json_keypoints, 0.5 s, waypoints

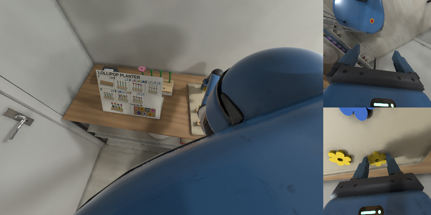R 406 -696 22, 24 -18 -95, 61 80 0, 50. L 137 215 74, 0 0 -100, 0 100 0, 94. Base. Camera 84 -38 824, 41 -29 -87, -58 -82 0
{"right": {"points": [377.4, -674.3, 136.9, 384.7, -723.9, 22.4, 426.9, -668.5, 22.3]}, "left": {"points": [137.6, 215.0, 193.5, 137.5, 271.9, 73.5, 137.3, 157.9, 73.6]}, "base": [0.0, 0.0, 0.000]}

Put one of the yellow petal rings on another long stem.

{"right": {"points": [381.1, -669.6, 156.2, 391.5, -715.2, 41.8, 427.5, -667.8, 41.7]}, "left": {"points": [137.7, 215.2, 193.7, 137.6, 272.0, 73.7, 137.4, 158.0, 73.8]}, "base": [0.0, -0.1, 0.000]}
